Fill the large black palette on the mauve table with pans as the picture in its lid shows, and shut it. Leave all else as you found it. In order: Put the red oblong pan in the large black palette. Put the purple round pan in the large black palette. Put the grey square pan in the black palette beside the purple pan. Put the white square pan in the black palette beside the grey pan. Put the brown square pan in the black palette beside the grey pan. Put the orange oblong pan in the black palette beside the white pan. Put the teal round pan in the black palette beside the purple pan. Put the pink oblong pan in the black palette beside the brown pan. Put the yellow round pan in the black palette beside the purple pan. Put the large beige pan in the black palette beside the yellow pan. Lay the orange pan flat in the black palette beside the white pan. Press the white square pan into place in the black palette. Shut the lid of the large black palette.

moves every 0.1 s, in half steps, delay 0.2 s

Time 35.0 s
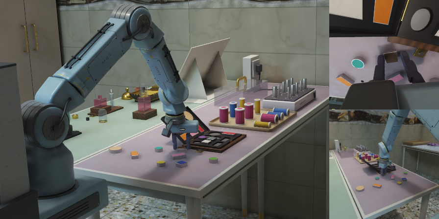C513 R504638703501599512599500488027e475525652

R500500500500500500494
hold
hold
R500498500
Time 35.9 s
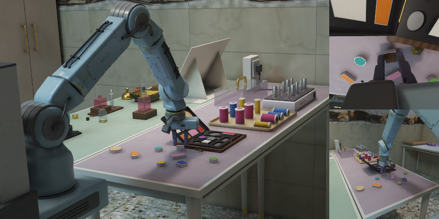C513 R505633704502599512599500485026e473523651

R565472548500522500500
R573488555500524500500
R577498556500524500500
R574510557500522500500
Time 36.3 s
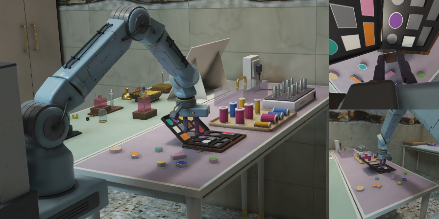C513 R520626716504599511594500467026e475529655

R570516553501522498500
R558520545501522498500
R546520534501518498500
R531518522501512498500
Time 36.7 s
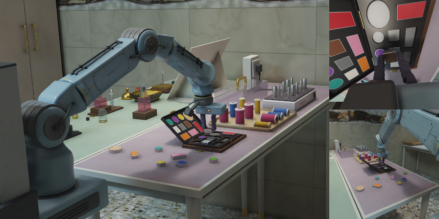C513 R534630726506599510587500452026e480547663

R518512513
R505506507502502501500
hold
R500500500500502500500
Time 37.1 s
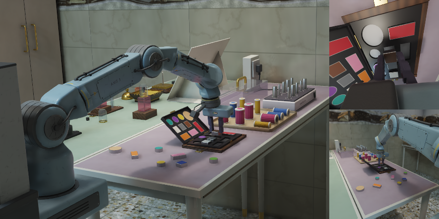C513 R538632729506599511585500448026e482556665

hold
hold
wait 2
R501508498
R501514498
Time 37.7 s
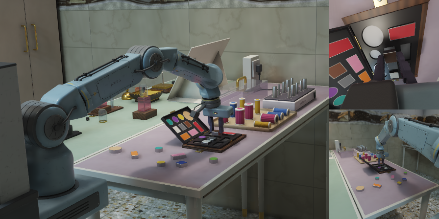C513 R538632729506599510585500447026e482557666

R501516498
R500514500
R500510500
R500508500
